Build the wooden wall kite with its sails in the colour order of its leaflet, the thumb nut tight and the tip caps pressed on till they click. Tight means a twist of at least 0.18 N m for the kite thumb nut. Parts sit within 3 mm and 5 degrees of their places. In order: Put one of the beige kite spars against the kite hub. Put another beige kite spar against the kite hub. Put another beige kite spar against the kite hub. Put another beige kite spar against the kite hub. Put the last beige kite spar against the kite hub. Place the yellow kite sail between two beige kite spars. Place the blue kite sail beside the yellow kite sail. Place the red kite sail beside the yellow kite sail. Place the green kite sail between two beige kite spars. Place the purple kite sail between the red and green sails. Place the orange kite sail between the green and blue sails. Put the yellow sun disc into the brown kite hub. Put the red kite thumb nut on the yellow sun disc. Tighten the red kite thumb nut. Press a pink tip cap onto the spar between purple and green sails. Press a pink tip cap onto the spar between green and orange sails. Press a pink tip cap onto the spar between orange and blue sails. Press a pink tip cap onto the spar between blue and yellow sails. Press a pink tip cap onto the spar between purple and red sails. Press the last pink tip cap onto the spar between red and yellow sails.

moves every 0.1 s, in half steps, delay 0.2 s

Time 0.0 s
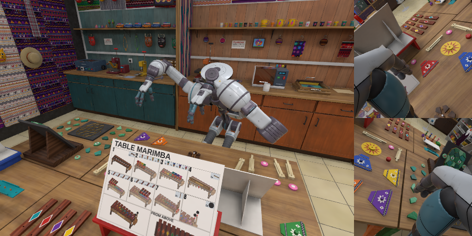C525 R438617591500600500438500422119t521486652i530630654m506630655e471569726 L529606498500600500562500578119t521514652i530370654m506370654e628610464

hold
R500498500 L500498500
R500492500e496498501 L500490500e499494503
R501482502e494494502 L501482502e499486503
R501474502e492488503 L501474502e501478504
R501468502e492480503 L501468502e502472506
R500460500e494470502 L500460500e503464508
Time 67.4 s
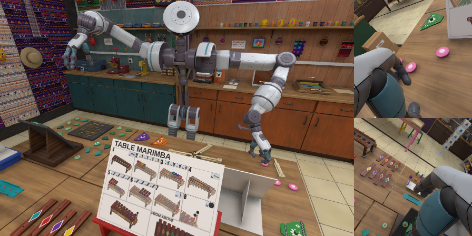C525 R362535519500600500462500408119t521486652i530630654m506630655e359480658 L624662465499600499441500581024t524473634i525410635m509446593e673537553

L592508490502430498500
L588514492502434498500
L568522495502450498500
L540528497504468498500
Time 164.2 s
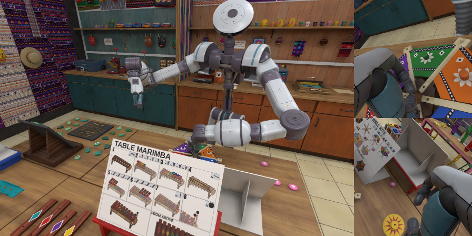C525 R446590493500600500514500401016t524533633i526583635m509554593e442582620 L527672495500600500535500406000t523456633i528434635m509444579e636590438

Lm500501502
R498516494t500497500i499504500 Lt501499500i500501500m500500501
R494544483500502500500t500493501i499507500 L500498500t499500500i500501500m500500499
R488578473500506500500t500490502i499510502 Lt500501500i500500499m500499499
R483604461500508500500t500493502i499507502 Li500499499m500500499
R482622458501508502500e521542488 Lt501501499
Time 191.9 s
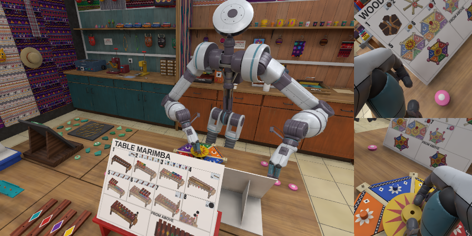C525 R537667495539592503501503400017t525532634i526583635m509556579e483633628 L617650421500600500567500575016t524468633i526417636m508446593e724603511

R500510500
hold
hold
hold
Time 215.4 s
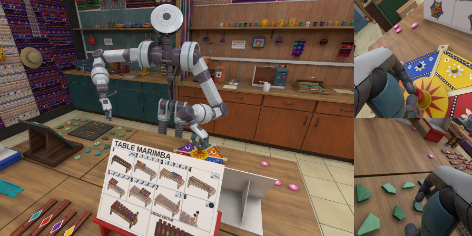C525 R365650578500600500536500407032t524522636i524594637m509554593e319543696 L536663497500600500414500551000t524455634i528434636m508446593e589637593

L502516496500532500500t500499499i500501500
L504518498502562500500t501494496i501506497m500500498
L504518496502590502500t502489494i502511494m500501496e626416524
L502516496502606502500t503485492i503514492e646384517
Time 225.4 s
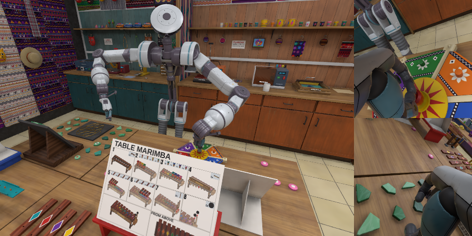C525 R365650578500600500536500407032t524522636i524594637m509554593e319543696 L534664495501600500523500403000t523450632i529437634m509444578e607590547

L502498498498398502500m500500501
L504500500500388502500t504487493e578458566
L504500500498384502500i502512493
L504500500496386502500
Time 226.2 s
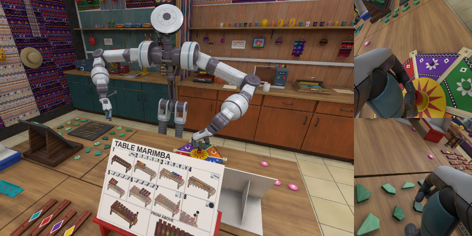C525 R365650578500600500536500407032t524522636i524594637m509554593e319543696 L536664494502600501600498506000t522450632i528437634m509443577e633571569

L500502502498442502500i500498500m500501504
L500502502498444502500i500499500m500502506
L500500502496448502500t501500499m500502506e514490522
L500500504496448502500m500501504e510512530
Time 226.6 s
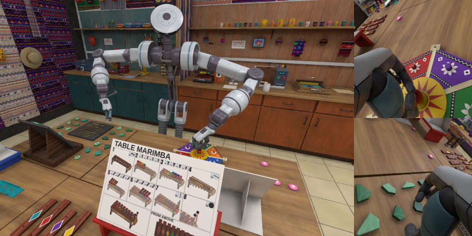C525 R365650578500600500536500407032t524522636i524594637m509554593e319543696 L536664494501600501588499547000t523452633i528434635m509445580e637563572

L500502504498448500500t501495497i501505497m500500503
L500496500498444500500t502488494i502510494m500500501e504536532
L500502502498436500500t502487493i502511493m500499497
L500502502498432498500t502493497i500506497m500500496
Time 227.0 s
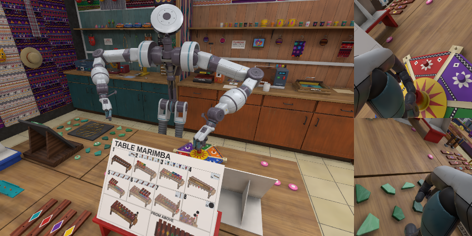C525 R365650578500600500536500407032t524522636i524594637m509554593e319543697 L536663495500600501565499576000t524450631i531436634m509445584e639567578

L502496500496426498500t501498499i499501499
L502500504496412498500t501503501i501497501m500500497
L502502506498400498500m500499498
L498500504498392498500m500500501e398668528
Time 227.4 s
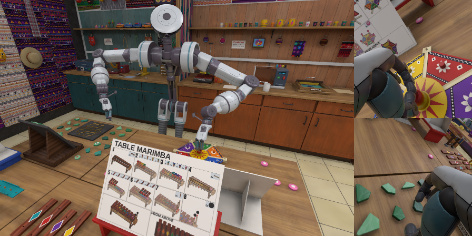C525 R365650578500600500536500407032t524522636i524594637m509554593e319543696 L537664495499600501515499599000t523450631i530435634m509445580e634588588

L498500504498390496500t501499499i500502499m500500505
L496502504500388494500t502492496i501509496
L494506506500390494500t503486493i503514492m500500501e348628477
L492514504500426494500t502488494i501511493m500500497
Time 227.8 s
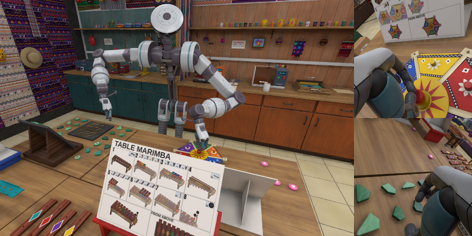C525 R365650578500600500536500407032t524522636i524594637m509554593e319544696 L537664496498600500441499581000t524451631i530436634m509445583e611621592

L494522504t502493497i502506497
L500522502502516496500t501498499i502502499m500500497
L502520502502548498500t500502501i500497501m500499497
L502520498502578498500t500504501i499496502m500499498e604420512
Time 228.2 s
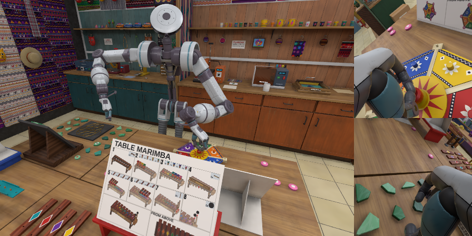C525 R365650578500600500536500407032t524522636i524594637m509554593e319544696 L536666496500600499421500562000t524450630i530437633m509445580e600629591

L502518498504600500500t500504502i499496503m500500502e628382507
L502518498504608500500m500501505e630358499
L500518498504608502500m500501505
L498518498506606502500m500501504
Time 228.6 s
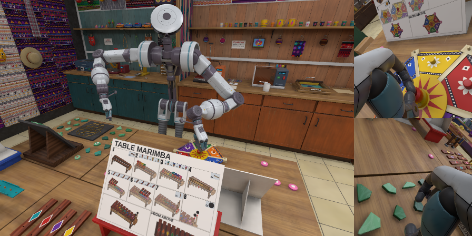C525 R365650579500600500536500407032t524522636i524594637m509554593e319544696 L537666496501600499474502597000t523452629i529436632m509445581e623607591

L496520498506604502500i500496504
L494520500504594502500
L498518500504576502500
L498518502504560500500
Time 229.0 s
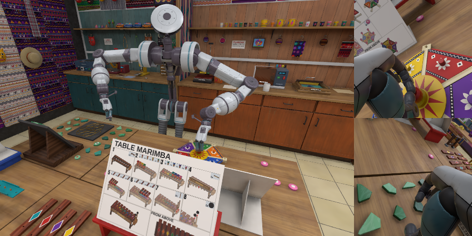C525 R365650579500600500536500407032t524522636i524594637m509554593e319544696 L536666495501600499545501589000t523452629i530436632m509446585e638576582

L498518502504552500500m500500501
L498518504504552500500
L500518504504552500500
L500518502502550500500
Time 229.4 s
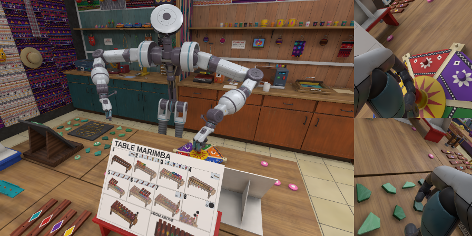C525 R365650578500600500536500407032t524522636i524594637m509554593e319544696 L536666495500600499577500564000t523452629i530436632m509446585e638565575

L500518502502550500500t501499501i500497503
L498518504502550498500t501492498i500504500
L498518504502556498500t502486495i501510496m500499498e480538482
L498518504502568500500t503485494i502511495m500500497e472550478
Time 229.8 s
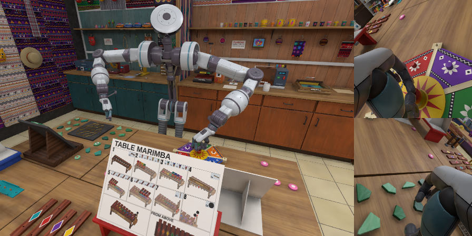C525 R365650578500600500536500407032t524522636i524594637m509554593e319544696 L536666494500600499594500533000t523452630i530436631m509446585e636566572

L498518502502578500500m500500496e460564470
L498518502504588498500t504486494i503512495m500500496
L496518504502602498500t504486494
L496518504502612498500t504485494m500499498
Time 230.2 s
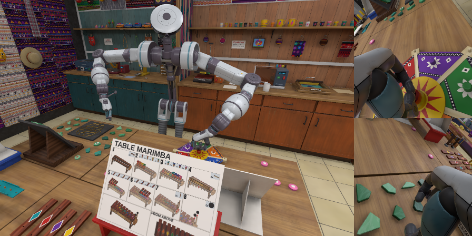C525 R365650578500600500536500407032t524522636i524594637m509554593e319544696 L535666495499600499598501480000t523451630i528436632m509445581e629577566

L496520504502616496500
L496520504502616496500i503512494m500499499e416544430
L498520504502616496500i502513494e422530434
L498518502502596496500
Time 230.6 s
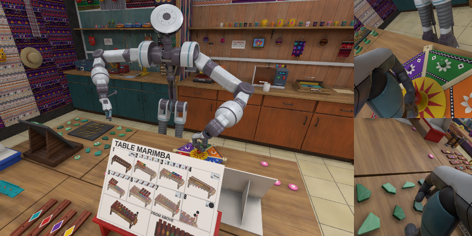C525 R365650578500600500536500407032t524522636i524594637m509554593e319544696 L535666495499600499552500415000t523451631i528437633m509444579e614588553

L498518502502552498500
hold
Lt504485493
hold
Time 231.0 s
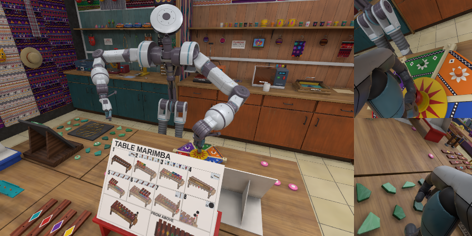C525 R365650578500600500536500407032t524522636i524594637m509554593e319544696 L534666496500600500512500401000t523450631i530437633m509444579e607590546

hold
L500514500500502500500
L500510500
L500502500
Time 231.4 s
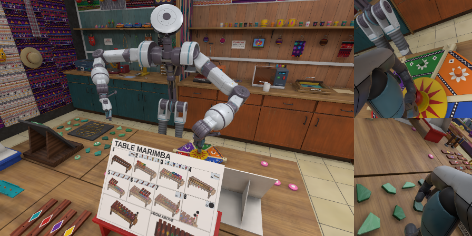C525 R365650578500600500536500407032t524522636i524594637m509554593e319544696 L534666496500600500512500401000t523450631i530437633m509444579e606590546

L500496500500488500500
L498490498500464500500
L498488496500436502500t503487494i501510494
L500494498498410502500t503488494m500500501
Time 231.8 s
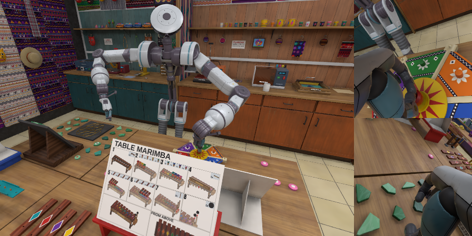C525 R365650578500600500536500407032t524522636i524594637m509554593e319543696 L534665495501600500522500403000t523450632i529438634m509444579e608590547

L502500500498392502500
L504500500498386502500i502510494m500501501e582450568
L504500498498386504500t504488494m500501501
L504500498496388504500t504490495i502508495m500500499
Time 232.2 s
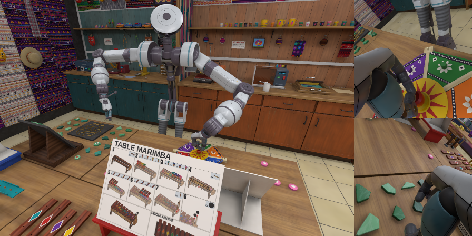C525 R365650578500600500536500407032t524522636i524594637m509554593e319543696 L534664495502600500581498442000t522450632i528437634m509444580e621584558

L502500502496396504500t503493496i501505497m500499497
L502498502496416504500t502497498i500501499
L502500502496434504500t501501499i498498500m500499497
L502502502496442504500i500498500m500500501
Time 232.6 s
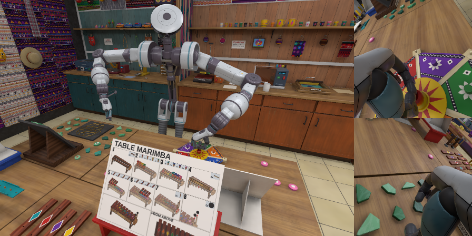C525 R365650578500600500536500407032t524522636i524594637m509554593e319543696 L535664494502600501599498511000t523451633i529437634m509444578e634570569

L500502502498444502500m500501504
L500500502498446502500t501500500m500502506e514478516
L500500502498448502500m500501505e512500524
L500500504496448502500t501495498i500504498m500501504e510518532
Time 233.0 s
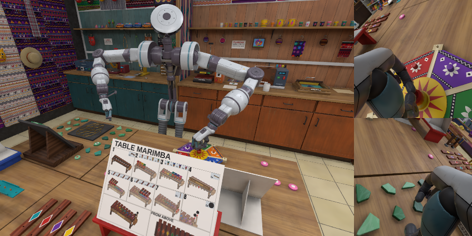C525 R365650578500600500536500407032t524522636i524594637m509554593e319543696 L536664494501600501587499550000t523452632i529435634m509445581e638563572

L500502502498446500500t502489495i502510495m500500502
L500500502498442498500t502487493i502512493m500499497
L500500502498434498500t502492496i500507496m500500496
L500500502496430500500t501498498i498501499m500500496
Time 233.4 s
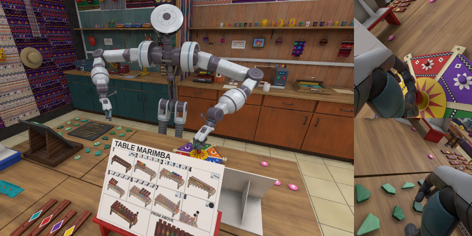C525 R365650578500600500536500407032t524522636i524594637m509554593e319543696 L536664495500600501561499579000t523449631i532437633m509445583e639568578

L500500502496420498500t502503501i500497501m500500497
L502500502498408498500t501503501m500499498
L502500504498396498500i499498501m500500502e420664536
L500500504498392496500t501499499i500501499m500500505
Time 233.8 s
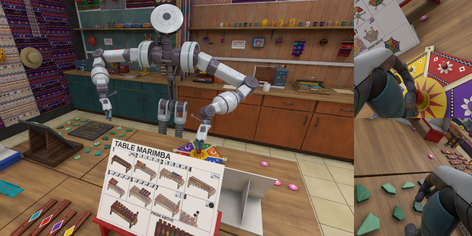C525 R365650578500600500536500407032t524522636i524594637m509554593e319543696 L536664495499600501508499600000t523452632i530434634m509445579e633590587

L496502504498388494500t501492496i501508496m500501505
L494502504500386494500t502486493i502513492m500500501e352644485
L494508506500402496500m500499497
L494516504500444494500t502493496i502506496m500500496
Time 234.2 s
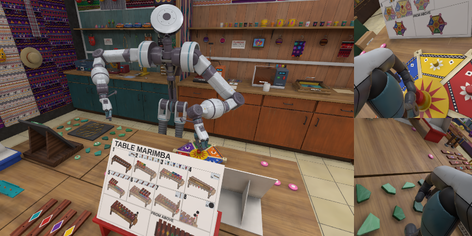C525 R365650578500600500536500407032t524522636i524594637m509554593e319543696 L537664496498600500434499575000t523450631i529436633m509445583e609622590

L498526504502492494500t501498499i502502499m500500497
L504520502502532496500t501503501i501498501m500499497
L504518502502562498500t500504502i499496503e582440512
L504520500502586498500t500504502i499496503m500500502e614402510
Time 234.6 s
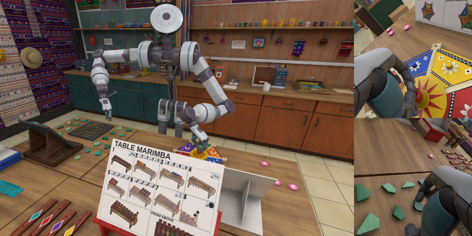C525 R365650578500600500536500407032t524522636i524594637m509554593e319544696 L536666496500600499424500565000t523450630i530436632m509444579e602627589

L504520500504604500500m500501505e628372506
L502518500506610500500m500501505e622350494
L500518500506610502500i500496503m500501504e602340478
L500518500504608502500t501498500i500500502m500501503e578340464
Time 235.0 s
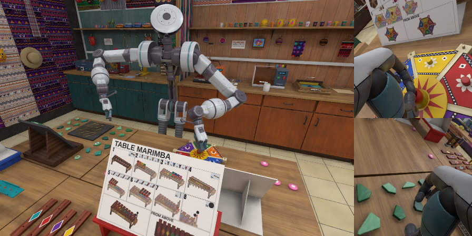C525 R365650579500600500536500407032t524522636i524594637m509554593e319544696 L537666495501600499482501598000t523452630i530435631m509445582e626602589

L498520502504604502500t502491497i501506499m500500501e552354452
L498518504504586502500t503486494i502511496m500500498
L500518504504564502500t503487495m500500497
L502518502504552502500t504486495i502511496m500500496
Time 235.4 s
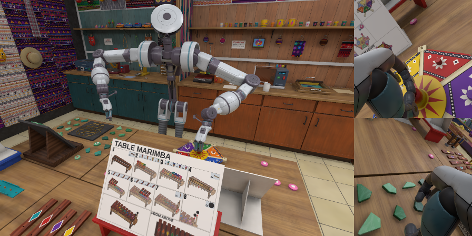C525 R365650578500600500536500407032t524522636i524594637m509554593e319544697 L536666495501600499551500586000t522451629i529437631m509445584e638572579

L504518502504550500500
L504520502502550500500i503512495m500499497
L502520502502550500500t505486494
L502520502502550498500
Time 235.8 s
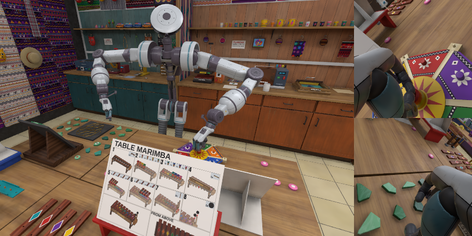C525 R365650579500600500536500407032t524522636i524594637m509554593e319544696 L535666495500600499579501562000t522450630i528436632m509445580e638564574

L502520502502550498500t505485494i503513494
L502520502502550498500t504488495i502510496m500499498
L502522502504558498500t503492497i501506498m500499497
L500522502502570498500t503497499i501502500m500499497e470554476
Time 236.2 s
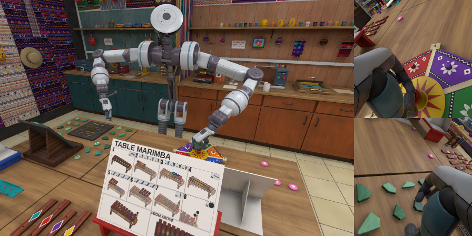C525 R365650579500600500536500407032t524522636i524594637m509554593e319544696 L535666495500600499595501530000t522450631i528437633m509444578e636566571

L498520502502578498500t502501501i500498502m500499498
L498520504502588498500t502501501m500501503
L498520504502604498500t502497500i500501501m500502506
L498520506502614498500t503491497i502507498m500502506
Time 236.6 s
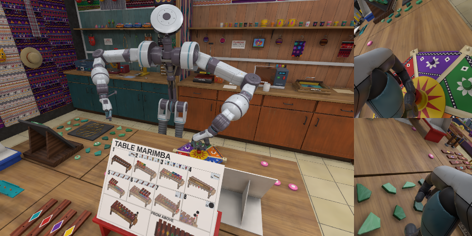C525 R365650578500600500536500407032t524522636i524594637m509554593e319544696 L535666494499600499597500477000t523451631i529436632m509443576e629577565

L496520506504616496500t504485494i503512495m500500503
L496520504504616496500i501512495m500499499e416542430
L496518504502616496500
L498518500502588498500t505485494m500500498
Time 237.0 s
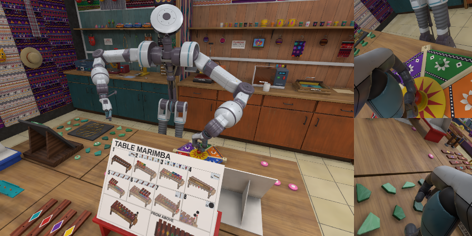C525 R365650578500600500536500407032t524522636i524594637m509554593e319544696 L535666495499600500549500413000t521451631i528437632m509445581e613588552

L496520500502544498500
Li502513494m500500499
hold
L498520498
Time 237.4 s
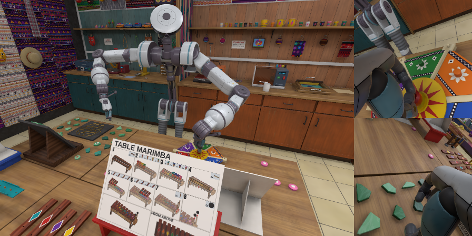C525 R365650578500600500536500407032t524522636i524594637m509554593e319544696 L535666496500600500511500401000t521450631i529437633m509444579e607590546

L500518498t505485493
L500514500
L500508500
L500500500
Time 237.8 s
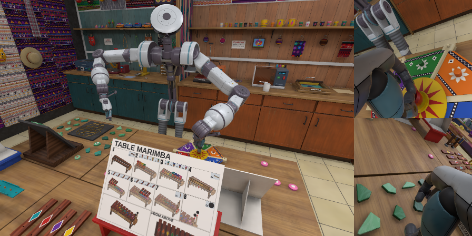C525 R365650579500600500536500407032t524522636i524594637m509554593e319543696 L534666496500600500512500401000t522450631i529437633m509444579e607590546

L498494498500484502500
L496488496500460500500t504488494i501510494
L496490496498430500500t504491496i501507496m500500501
L500496498498404502500i501507496m500501502
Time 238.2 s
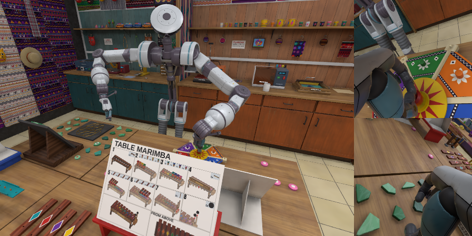C525 R365650578500600500536500407032t524522636i524594637m509554593e319543696 L534665495501600500525500403000t522450632i529438634m509444579e609589547

L504500500498390502500t504490495e576462562
L504500500498386504500t503491496m500500502
L504500500498388504500
L504502500498390504500t503493496i499505497m500499498
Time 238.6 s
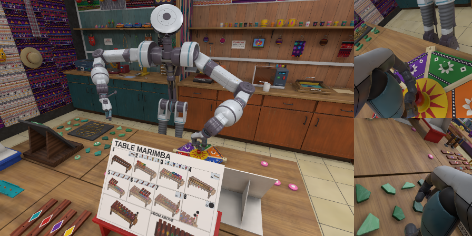C525 R365650578500600500536500407032t524522636i524594637m509554593e319543696 L534664494502600500589498454000t522450632i531438634m509445581e622582558

L502500500496402504500t502496498i498502499m500500497
L502500502496422504500t502499499i498500500m500500497
L502500502496438504500t502501500i499498501m500499497
L502502502496444502500t502500499i500498500m500500502
